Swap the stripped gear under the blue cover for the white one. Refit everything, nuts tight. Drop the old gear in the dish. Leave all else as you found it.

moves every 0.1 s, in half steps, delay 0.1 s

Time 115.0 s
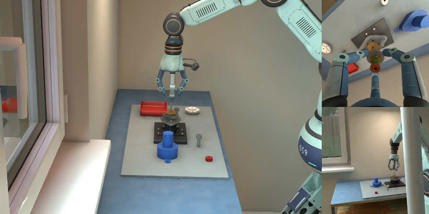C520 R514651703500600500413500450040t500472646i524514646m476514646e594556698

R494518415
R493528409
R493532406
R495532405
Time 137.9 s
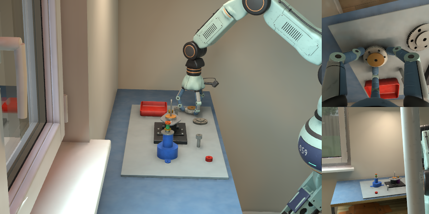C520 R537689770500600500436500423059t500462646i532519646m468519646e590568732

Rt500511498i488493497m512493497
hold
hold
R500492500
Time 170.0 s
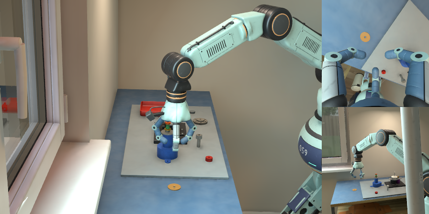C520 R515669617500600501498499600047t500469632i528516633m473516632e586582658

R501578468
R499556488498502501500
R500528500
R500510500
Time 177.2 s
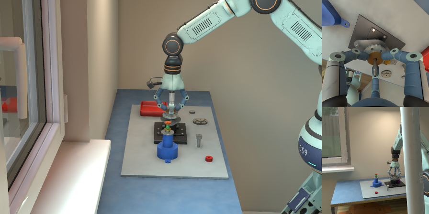C520 R514670709500600500501500600032t500475633i522511633m480512633e588563701

R500502500500498500500t500499500i501501500m499501500
Rt500496500i503502500m497502500
Rt500494500i505503500m495503500
Rt500494500i505503500m494503500
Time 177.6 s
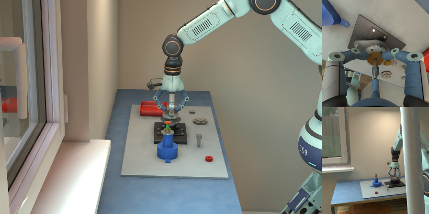C520 R514671709500600500500500600039t500472633i524513632m478514633e588563701

R500496500i503503500
R500478500m497501500
R500458500
R500446500
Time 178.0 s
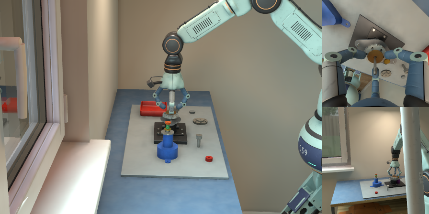C520 R514667708500600500500500600047t500468633i527515633m473516633e588562701

R500442500
R500446500
R500456500
R500476500
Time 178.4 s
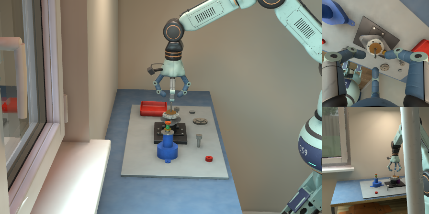C520 R514655708500600500500500600047t500468633i527516633m473516633e593557701

R500492500
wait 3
Rt500495505i505503505m495503505
Rt500479513i519511513m481511513
Rt500467515i530517515m470517515
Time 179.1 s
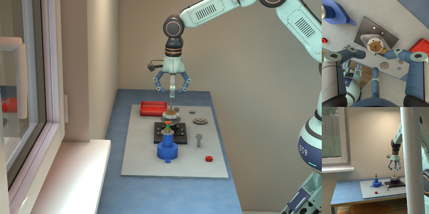C520 R514654708500600500500500600049t500467634i528516634m472516634e593557701

Rt500459508i534519509m466519509
Rt500471501
Rt500483498i515509498m485509498
hold
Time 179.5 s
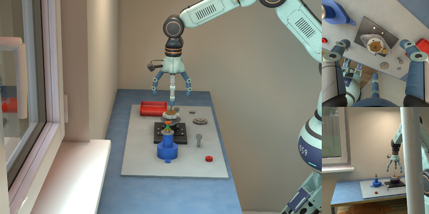C520 R514654708500600500500500600138t500422647i566538648m434538648e593557701

hold
hold
R500494493500486500500
R499488484500468500500
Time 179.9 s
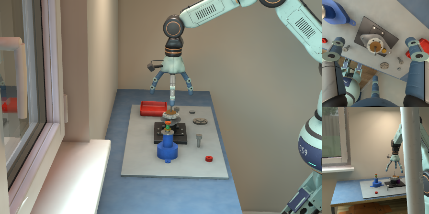C520 R514654708500600500500500600142t500418647i571541647m429541647e593557701

R497488471500452500500
R497492459500440500500t500506500i495497500m505497500
R496496447500430500500t500513500i489494500m511494500
R496498443500426500500t500512500i490494500m510494500
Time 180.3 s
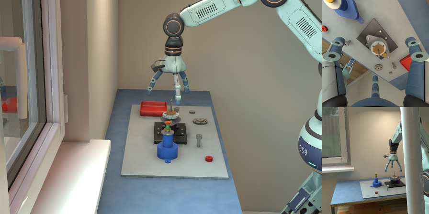C520 R514652703500600500467500595142t500419647i570540647m430540647e594556699

R496502440500424500500t500509500i490494500m509494500
R496502440500424500500t500506500i490494500m510494500
R496502440500424500500t500505500i490494500m510494500
R495502441499424498500t500505500i490494500m510495500
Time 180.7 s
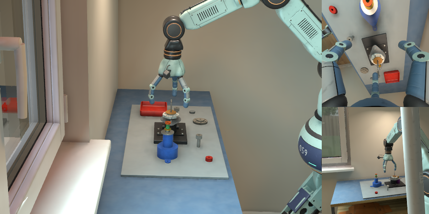C520 R513652690500600500422500562115t500433647i556532647m443532647e594557694

R496504440499422498500t500507500i490494500m510495500
R496504440500424500500t500508500i490494500m510494500
R496504440500426500500t500509500i490494500m510494500
R496502440500426500500t500509500i490494500m510494500
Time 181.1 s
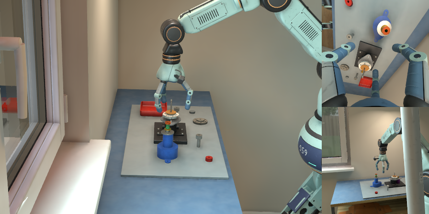C520 R512652677500600500400500510091t500441647i544525647m456526647e592559689

R496502450500436500500t500509500i490495500m510494500
R496502457499446498500t500508500i495498500m504497500
R497502471499460498500t500511500i496498500m504497500
R500502481500474500500t500512500
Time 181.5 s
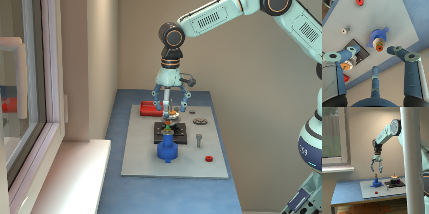C520 R511653666500600500408500462067t500452647i533519647m466519647e591562684

R501502490498488501500t500502499i494496499m506497499
Rt500504500i499499500m501500500
R500500500500500500500
Rt500504500m499501500
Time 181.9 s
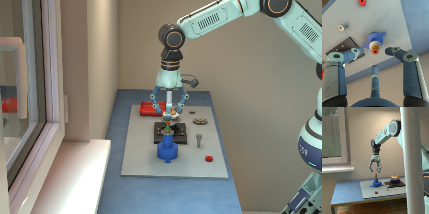C520 R511653663500600500413500451056t500460647i529517647m470517647e591562683

R500504500
R500524500
R500548500
R499560498
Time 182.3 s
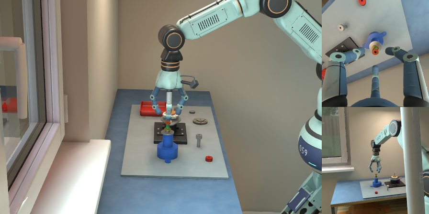C520 R511657663500600500413500451056t500464647i531518647m469518647e589564682

R500562500
R500552500
R500536500t500506500i494497500m505497500
R500518500t500512500i489494500m510494500
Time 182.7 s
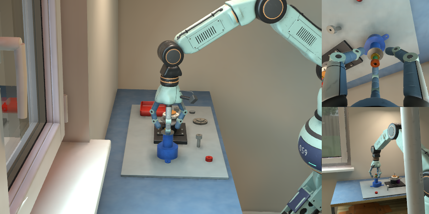C520 R511668663500600500413500451056t500464647i531518647m469518647e586567682

R500506500500498500500t500512500m510494500
R500500500t500504499i495497498m505497499
Rt500505497i492495496m508495496
Rt500508496i489493494m511493494
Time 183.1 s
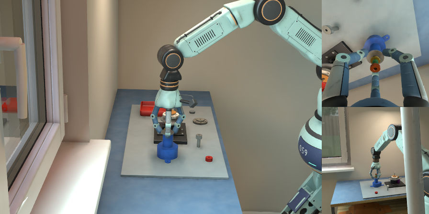C520 R511670663500600500413500450041t500472647i524514647m475515647e586568682

Ri490494496
R500498500i490495496m509495496
R500490500m509495497
R501480502
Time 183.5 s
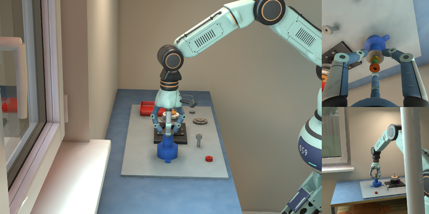C520 R511670663500600500413500450039t500472646i523513646m476514646e586568682

R502462511
R501448523
R503448548
R504458572
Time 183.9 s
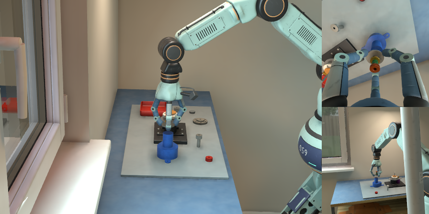C520 R511661666500600500413500450039t500472646i523513646m476514646e589563685

R505472588
R505482595
R506486597
R506490597
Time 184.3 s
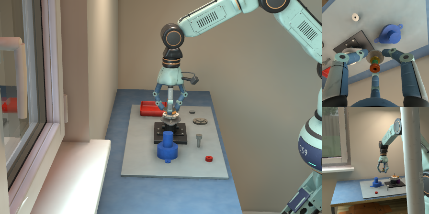C520 R512655685500600500413500450039t500472646i523513646m476514646e592558693

R506490589
R505492580500502500500
R503494563
R503496544
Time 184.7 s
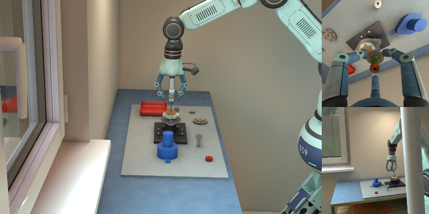C520 R514653704500600499413499451039t500472646i523513646m476514646e593557700

R503498522
Rm509493496
hold
hold
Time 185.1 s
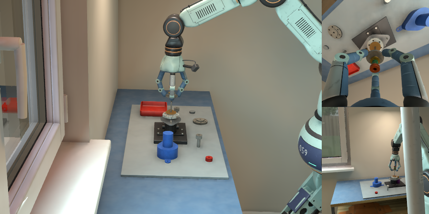C520 R514653708500600499413500451039t500472646i523513646m476514646e594557701

R500506500502500499500
R500514500
R500520500
R500520500
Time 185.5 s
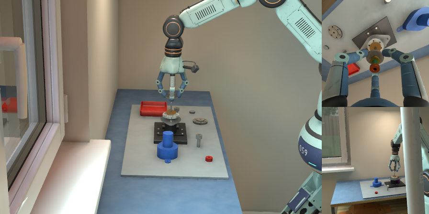C520 R514654708500600500413500451039t500472646i523513646m476513646e593557701

R500512500
hold
hold
R500512500
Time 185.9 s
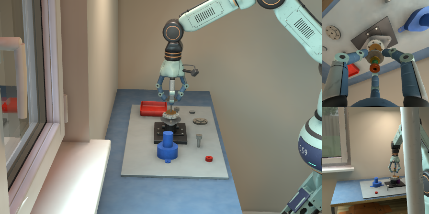C520 R514657708500600500413500451039t500472646i523513646m476513646e592558701

R500524500
R500530500
R500530500
R500530500
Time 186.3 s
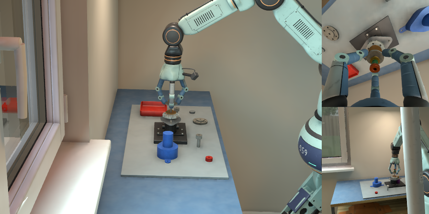C520 R514662708500600500413500451039t500472646i523513646m476513646e590560701

R500526500
R500522500m510495496
R500516500
hold
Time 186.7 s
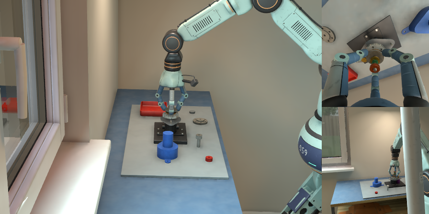C520 R514667708500600500413501451039t500472646i523513646m476513646e589561701

hold
hold
R500500500t500504499i495497499m505497499
Rt500501500i499500500m501500500
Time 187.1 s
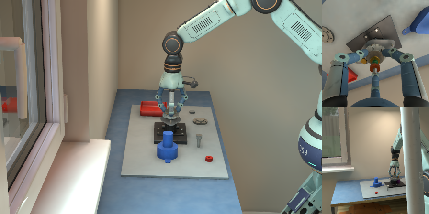C520 R514668708500600500413500451039t500472646i523513646m476514646e588562701

Rt500498500i502501500m498501500
R500496500t500496500i503502500m496502500
R500480500t500495500i503502500
R500460500t500497500i504502500
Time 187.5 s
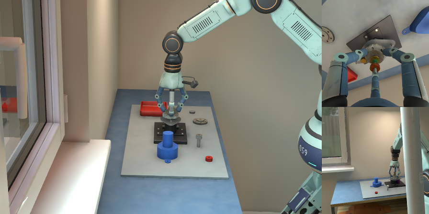C520 R514666708500600500413500451047t500468646i526515647m473516646e589561701

R500450500t500498500i503502500m498501500
R502450499500496500500t500499500
R507460488500482500500t500499500
R515472476500466500500t500505500i495497500m504498500
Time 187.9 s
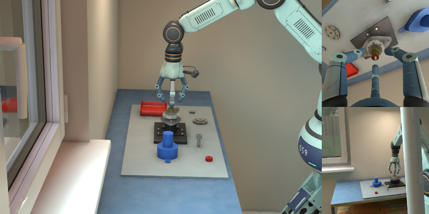C520 R515656707500600500416500446051t500466646i529517647m471517646e593557700

R530496451500450500500t500505500i495497500
R544516428500436500500t500505500
R552534415500430500500t500504500i497498500m504498500
R554544411499430498500t500502500i497498499
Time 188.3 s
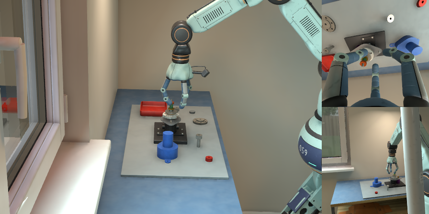C520 R521658696499600500442500419041t500472646i524514647m475515646e597554696

R554548411499430498500t500505498i492496497m507496498
R554546411500430500500t500501500i498499500m501499500
R555546409500430500500t500504499i495497499m504497499
R554546411499432498500t500499501i503502501m498501501
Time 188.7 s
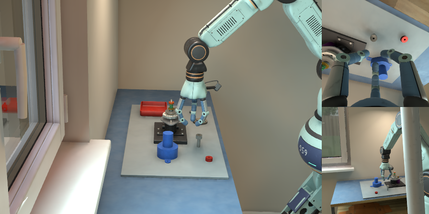C520 R535669674499600501497501400032t500475646i520511646m479512646e601551687

R550544416499434498500
R546540424499440498500
R536530442499456498500i502501501
R523520463498470501500
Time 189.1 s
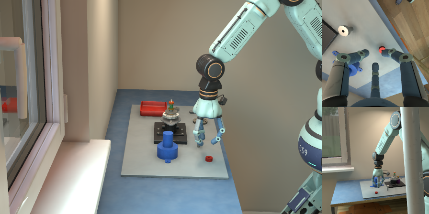C520 R544677659500600501537500407035t500475646i522513646m478513646e601553681

R511510483498486501500
R504502495
hold
R500500500500500500500
R500504500
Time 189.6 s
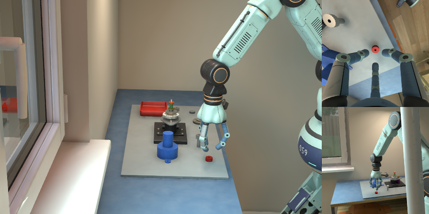C520 R546679656500600500545500411036t500475646i523513647m478513646e601553678

R500516500
R500530500
R500540500
R502540499
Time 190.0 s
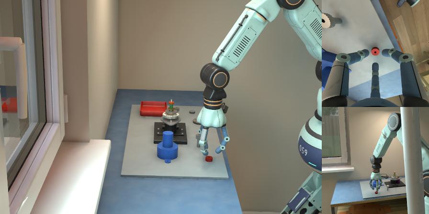C520 R546683656500600500545500411036t500475646i523513647m478513646e600555678

R502530499
R500520500t500505500i495497500m505497500
Rt500511500i489494500m510494500
R500502500500498500500t500506500i494497500m505497500
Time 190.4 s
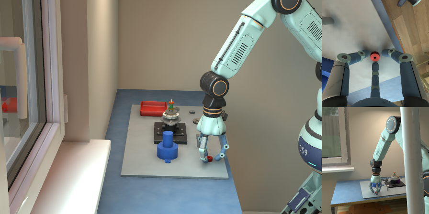C520 R546689655500600500545500411031t500477646i521512647m480512647e596558676

Rt500504499i493496497m505497498
Rt500506497i490494495m509495495
Rt500509496i489493494m511494494
Ri490494495m510495495
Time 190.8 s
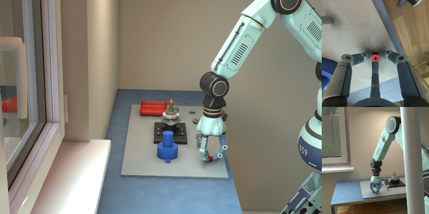C520 R546689655500600500546500411018t500483646i515509646m485508646e596559676

hold
R500492500m510495496
R498480504
R489458517500490500500
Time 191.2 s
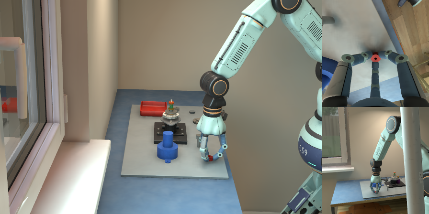C520 R546688655500600500546500411018t500483646i515509646m485508646e596558676

R478438536500480500500
R465432556500472500500
R453436574500468500500
R448442585502468499500
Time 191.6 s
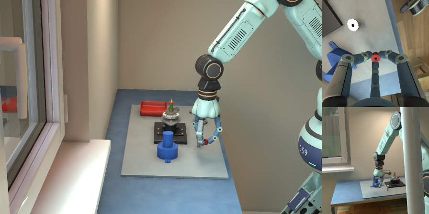C520 R539674667500600500562500422018t500483646i515509646m485508646e601552684

R446446586502468499500
R448448585500468500500
R446448586500466500500
R445448587500466500500
